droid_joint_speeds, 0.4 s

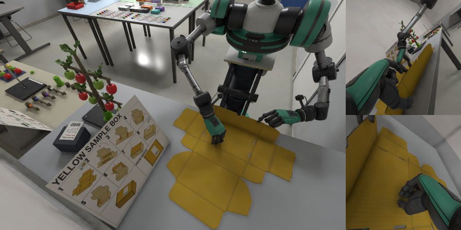R joints 76 28 -89 75 87 -42 -22, 560 -8 797, 0 0 -100, 44 90 0, 7, tips 15 37 123, 21 58 125, 4 60 125, -13 62 122, -28 64 110. L joints -10 35 6 112 103 -55 -73, 419 181 847, 31 -53 -79, -40 68 -61, 45, tips 15 -6 122, 15 -88 122, 6 -43 75, -10 -41 66, -21 -39 60. Torso joints 251. Base. Camera 1040 57 1497, -56 -35 -75, -48 88 -6

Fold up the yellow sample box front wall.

[0.02, 0.00, 0.00, 0.02, -0.04, 0.00, 0.08, 0.47, -0.001, -0.028, -0.001, 0.000, 0.032, -0.001, 0.000, 0.025, -0.001, 0.001, 0.029, -0.002, 0.000, 0.030, -0.002, 0.02, -0.01, -0.17, 0.17, -0.30, 0.24, 0.30, 0.54, -0.003, 0.000, 0.000, 0.000, 0.000, 0.000, 0.000, 0.000, 0.000, 0.000, 0.000, 0.000, 0.000, 0.000, 0.000, 0.001, 0.000, 0.000, 0.000]
